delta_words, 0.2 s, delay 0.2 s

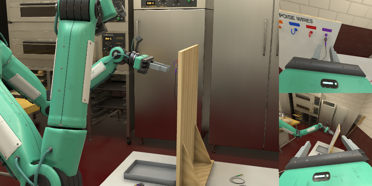R -99 8 961, 13 15 98, 91 -42 -6, 110. L 106 200 1415, 92 22 -32, -33 1 -94, 30. Camera 725, 0 21 98, 100 1 0

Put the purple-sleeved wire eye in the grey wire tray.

R right 0 tipaway 0 L right 4 down 2 away 1 tipaway 0
